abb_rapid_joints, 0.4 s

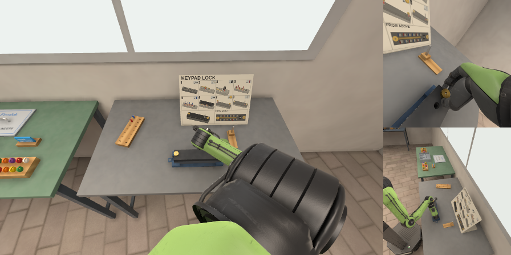R joints -12 33 104 -109 121, 288 -440 76, 2 -3 -100, -48 -87 1, 19, tips 13 30 124, 24 64 125, 6 63 124, -10 42 57. Torso joints 889. Base. Head -46 52. Camera 103 -54 787, 43 -45 -78, -72 -70 0
MoveAbsJ [-12.2,33.4,103.5,-109.5,121.4], vmax, fine, tool0;
g_MoveTo 18.5;
Set_thumb [12.8,29.5,124.0];
Set_index [24.1,63.5,125.1];
Set_middle [6.1,62.6,124.3];
Set_ring [-9.9,42.4,56.8];
Set_torso [888.6];
Set_base [0.0,0.0,0.0];
Set_head [-45.8,51.6];

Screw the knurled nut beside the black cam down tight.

MoveAbsJ [-23.4,39.8,111.2,-91.3,102.7], vmax, fine, tool0;
g_MoveTo 31.0;
Set_thumb [14.1,24.0,124.0];
Set_index [24.3,69.8,125.2];
Set_middle [6.1,69.3,124.8];
Set_ring [-9.9,41.5,60.6];
Set_base [0.1,0.0,0.0];
